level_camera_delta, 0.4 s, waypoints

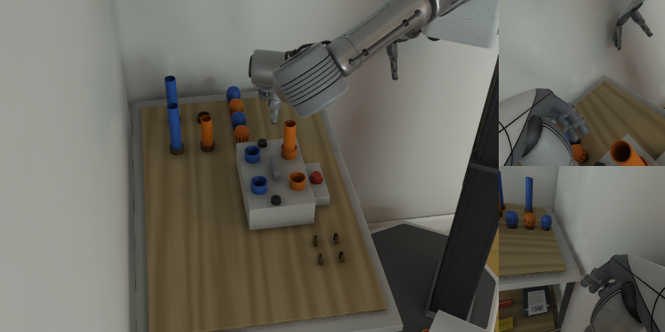R 369 1178 1704, -17 94 -28, -87 -1 49, 104, tips 9 -10 133, 25 112 135, 7 113 135, -11 113 131. L 56 1057 1357, 2 100 1, -2 1 -100, 48, tips 13 -19 134, 26 -83 135, 7 -83 135, -11 -44 68. Base. Camera 2079, -1 68 74, 100 1 0

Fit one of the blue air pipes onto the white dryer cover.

R499500500500500500500t500500500i500500500m500500500r500500500 L344511553499469502501t499500500i500500500m500500500r500501503 B500500500
